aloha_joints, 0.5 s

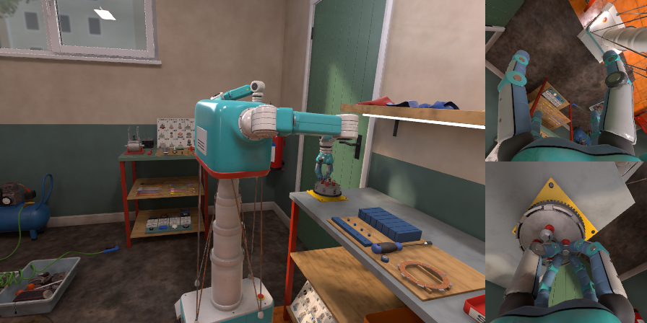R joints 84 30 -85 82 -91 76 166, 485 -76 98, 0 0 -100, 14 99 0, 16, tips 0 -14 123, 15 0 123, 0 15 123, -15 0 123. L joints 53 93 -20 129 -64 106 -34, 299 363 330, 0 0 -100, 0 -100 0, 126, tips 0 73 123, 73 0 123, 0 -73 123, -73 0 123. Torso joints 467. Base. Camera -366 -1096 482, 36 90 -24, 93 -36 3
[0.922, 1.627, -0.355, 2.254, -1.124, 1.855, -0.587, 1.00, 0.000, 0.073, 0.123, 0.073, 0.000, 0.123, 0.000, -0.073, 0.123, -0.073, 0.000, 0.123, 1.471, 0.523, -1.488, 1.426, -1.581, 1.333, 2.899, 0.13, 0.000, -0.014, 0.123, 0.015, 0.000, 0.123, 0.000, 0.015, 0.123, -0.015, 0.000, 0.123, 0.467, 0.000, 0.000, 0.000]

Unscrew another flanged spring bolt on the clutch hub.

[0.922, 1.626, -0.355, 2.253, -1.125, 1.856, -0.588, 1.00, 0.000, 0.073, 0.123, 0.073, 0.000, 0.123, 0.000, -0.073, 0.123, -0.073, 0.000, 0.123, 1.465, 0.518, -1.491, 1.419, -1.587, 1.325, 2.597, 0.04, 0.000, -0.008, 0.121, 0.008, 0.000, 0.120, 0.000, 0.008, 0.120, -0.007, 0.000, 0.120, 0.467, 0.000, 0.000, 0.000]
